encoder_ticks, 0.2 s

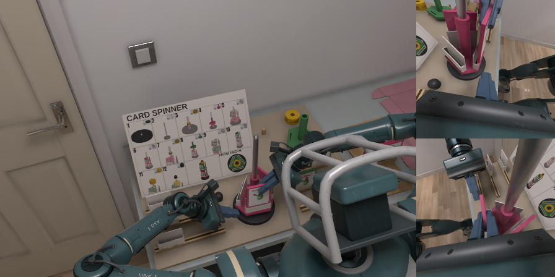R joints 103 38 -106 117 -73 34 -16, 397 23 180, 5 71 -70, 100 -7 0, 7. L joints 89 67 -107 120 -52 38 -64, 377 119 118, 1 -79 -61, -100 0 -1, 0. Torso joints 360. Base. Camera -299 335 1202, 67 -15 -73, -29 -96 -6
3221,2484,836,3382,1217,2430,1864,7,3060,2808,835,3411,1451,2484,1319,0,360,0,0,2048

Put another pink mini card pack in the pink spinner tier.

3220,2483,837,3380,1217,2429,1863,7,3060,2808,835,3411,1452,2484,1318,0,360,0,0,2048
